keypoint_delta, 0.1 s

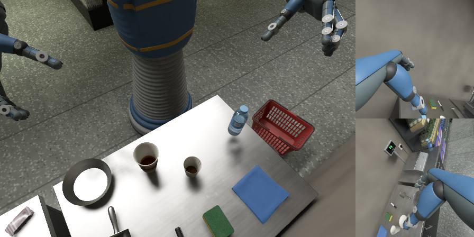R -376 434 383, 80 48 -36, -57 41 -71, 143, tips 27 -10 198, 37 158 200, 7 160 200, -22 160 194. L 382 408 585, -49 44 -75, -66 37 65, 154, tips 26 17 196, 37 -167 198, 7 -168 200, -22 -169 194. Camera 797, 2 83 56, 100 -2 0

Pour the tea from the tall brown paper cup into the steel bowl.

R519525503488504491522481511t500511500i500489500m500488500r500488500 L500501500499499499499499499
